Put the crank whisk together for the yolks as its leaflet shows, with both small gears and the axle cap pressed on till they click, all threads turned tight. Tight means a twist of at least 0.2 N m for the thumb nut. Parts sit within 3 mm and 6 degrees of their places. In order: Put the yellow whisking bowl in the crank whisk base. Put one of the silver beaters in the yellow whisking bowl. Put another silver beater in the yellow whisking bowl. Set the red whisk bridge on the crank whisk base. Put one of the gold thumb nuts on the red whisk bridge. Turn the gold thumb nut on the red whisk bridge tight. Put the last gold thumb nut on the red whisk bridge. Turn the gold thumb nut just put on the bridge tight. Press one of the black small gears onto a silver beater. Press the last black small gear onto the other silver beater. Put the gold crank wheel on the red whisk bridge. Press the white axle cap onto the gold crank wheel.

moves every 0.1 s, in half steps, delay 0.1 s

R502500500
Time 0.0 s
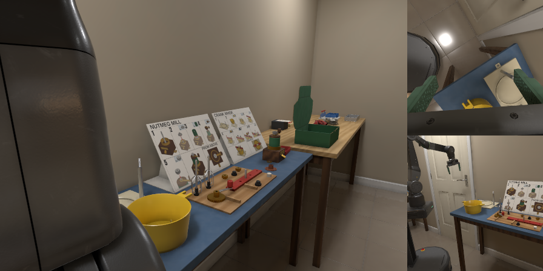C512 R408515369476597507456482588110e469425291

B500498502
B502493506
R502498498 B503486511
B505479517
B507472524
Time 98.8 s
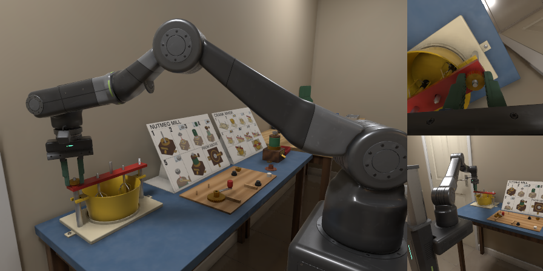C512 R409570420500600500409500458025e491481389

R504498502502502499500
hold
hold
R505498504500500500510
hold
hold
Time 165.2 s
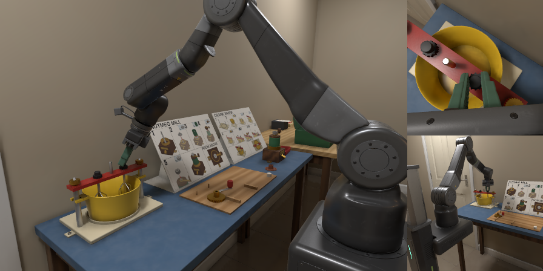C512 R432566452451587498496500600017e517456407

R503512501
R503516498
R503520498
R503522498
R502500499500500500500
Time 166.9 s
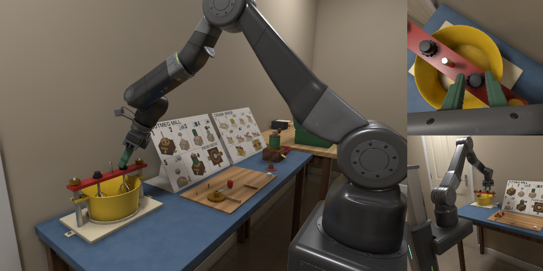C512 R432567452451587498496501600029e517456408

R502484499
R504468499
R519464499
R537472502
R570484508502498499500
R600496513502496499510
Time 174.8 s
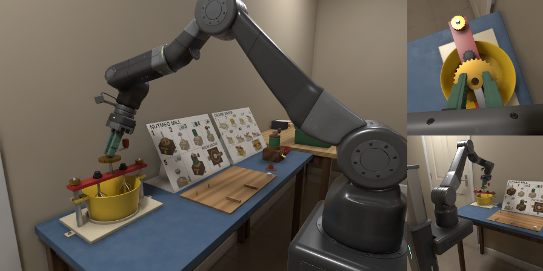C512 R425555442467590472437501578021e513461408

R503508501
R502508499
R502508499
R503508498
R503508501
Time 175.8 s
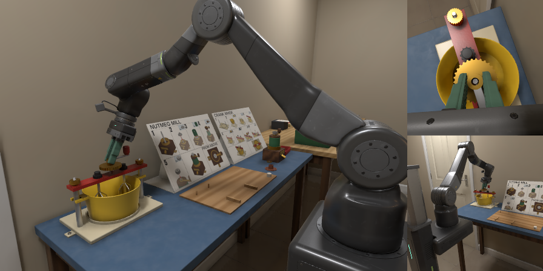C512 R425561442467590472437501578021e511463409

R502510499
R503510501
R503508501
R503506501
R502508499
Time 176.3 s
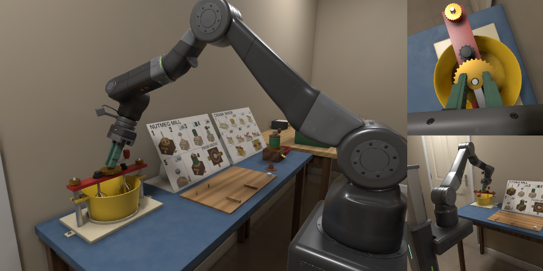C512 R425565442467590472437501578021e510464410

R502506499
hold
hold
R502500499500500500511
hold
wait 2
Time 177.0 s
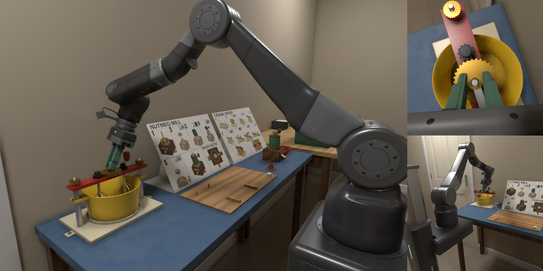C512 R425566442467590473437500578021e509465410

hold
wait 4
R504498499
R506498501
hold
hold
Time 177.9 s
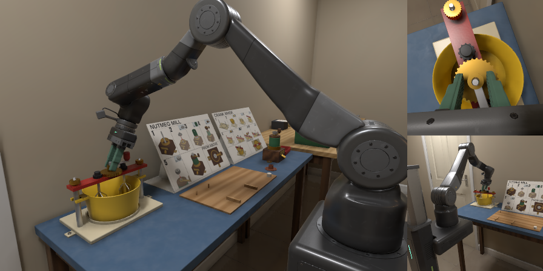C512 R426567442467590473437501578032e509465410

hold
R502482499
R503462501
R506440501
R516432506500504500505
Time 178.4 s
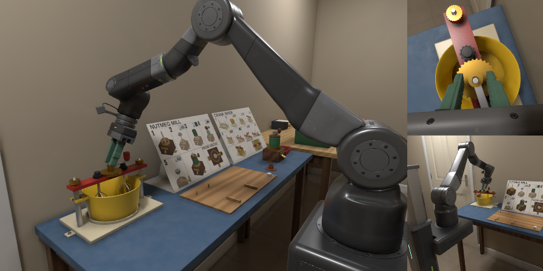C512 R426561443467590473437500578032e511463410

R541434518500508500500
R568446534500512500500
R593464549499518503500
R607482556498522501500
R614496559500524500500
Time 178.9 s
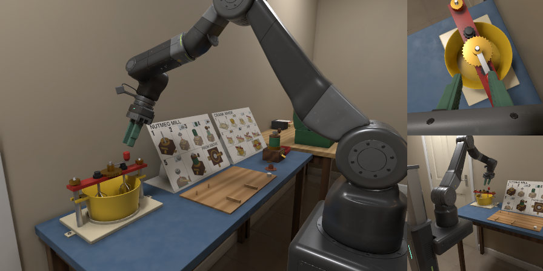C512 R442548451463590476447500585037e523452409

R614506559500526500500
R613516557500528500500
R611520558500530500500
R611524558500532500500
R611524558499534503500
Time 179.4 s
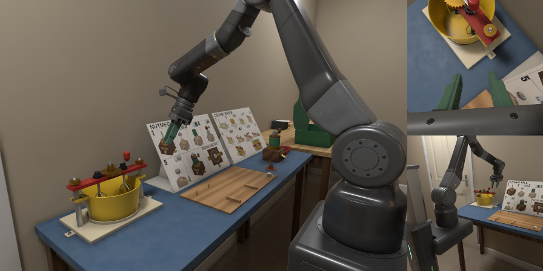C512 R472551467457589486470500595037e539443413

R610528557499536503500
R611528558501538502500
R611530558500538500500
R611532558500538500500
R610534557501538502500
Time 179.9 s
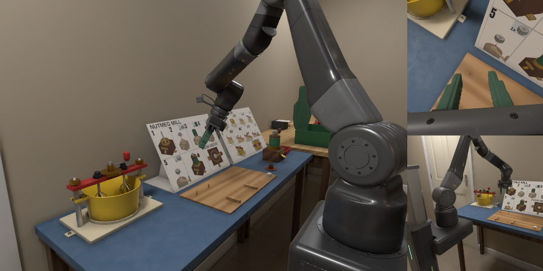C512 R501559483453588501504501600037e552441419

R610534557503538501500
R610534557501538502500
R610534557501538502500
R610538557503536501500
R609540555502534499500
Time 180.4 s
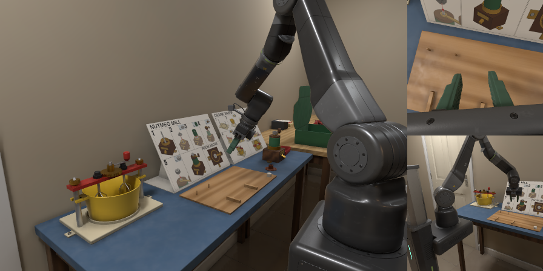C512 R531569499455587518538500592037e563443429

R609542555500534500500
R608544553500532500500
R605548553502530499500
R602550552503528501500
R596550547503524501500
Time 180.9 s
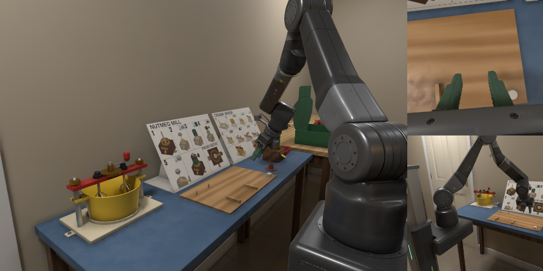C512 R559582514462587531563500577037e575451442

R583548538502520499500
R555540526502514499500
R532528515502508499500
R513514506
hold
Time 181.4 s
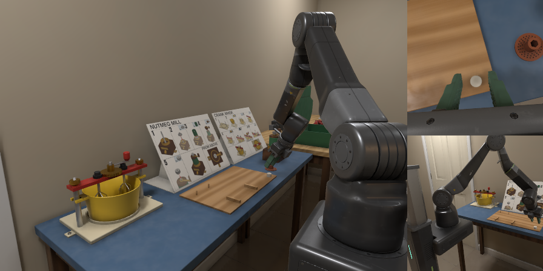C512 R575592522466587537573500568037e584460453

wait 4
R498498497
hold
hold
hold
R498508497
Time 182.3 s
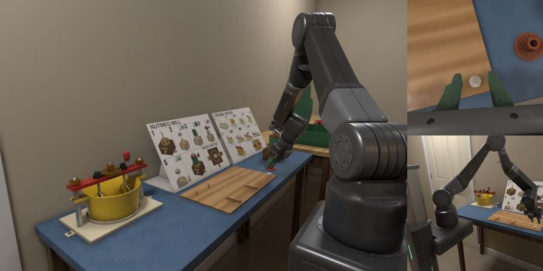C512 R575593522466587537573499568037e584461453

R498520497
R499532498498500501500
R499538498
R501536497
R501524497
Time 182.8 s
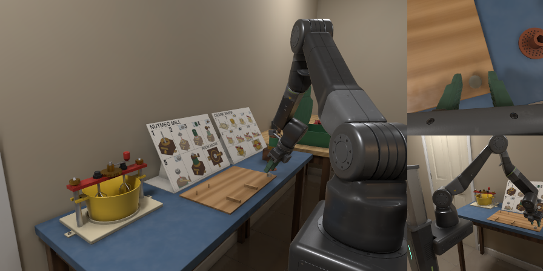C512 R575599522466587536573500568037e584465457

R501512497
hold
hold
R499496498500502500463
hold
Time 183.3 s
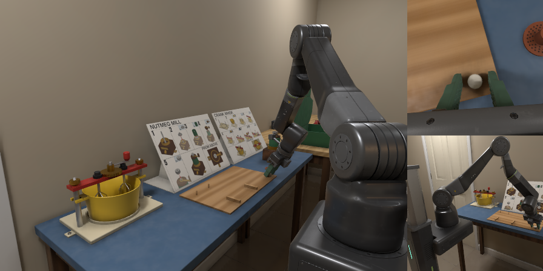C512 R575603522466587536573500568037e584468459

hold
hold
hold
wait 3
R501482497
R498460497
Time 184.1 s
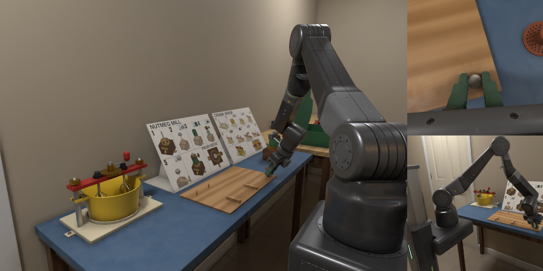C512 R575603522466587536574500568020e584467459

R486430490501498502500
R468412481500494500500
R442410467500490500500
R414420454500486500500
R398430445500484500500
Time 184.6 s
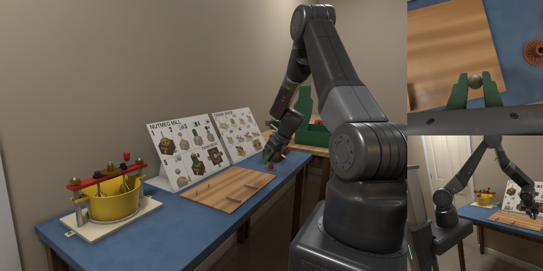C512 R568585518465587535571500570020e580455447

R391440441500482500500
R388448440500482500500
R387452438500482500500
R386456437498482501500
R386458437498482501500
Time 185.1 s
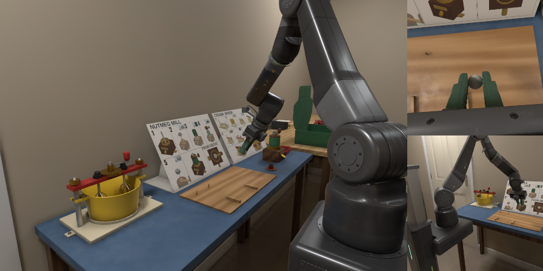C512 R539569503460587529559500581020e566443430

R386460437501484502500
R386462437501484502500
R386464437498484501500
R385466435498486501500
R385468435500486500500
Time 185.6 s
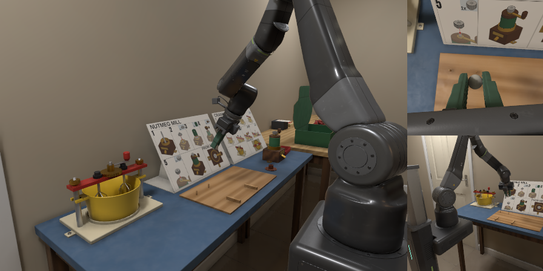C512 R508559487456587523546500589020e556438416

R385470435501486502500
R385470435499486503500
R385474435498486501500
R385476435500486500500
R385480435500484500500
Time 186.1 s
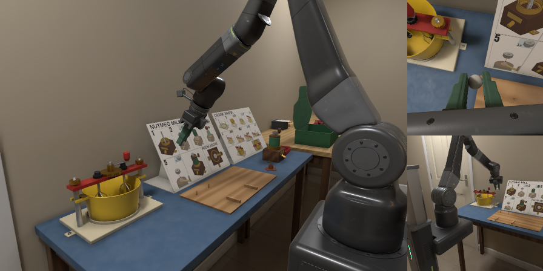C512 R477552470454587516535501594020e546437405

R384482433498484501500
R383486436499484503500
R381492437501484502500
R384500441501486502500
R394516446498488501500
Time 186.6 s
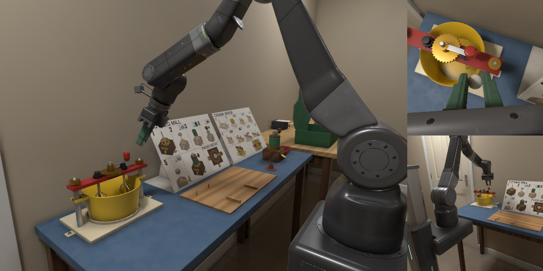C512 R445548453452587510521500598020e532442399

R412530455498490501500
R445536472
R475534488501496502500
R493520497
hold
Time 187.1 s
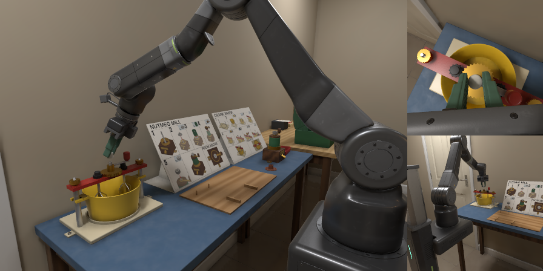C512 R425556443451587506513501599020e518451398

hold
hold
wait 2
R506498501
R507498503
hold
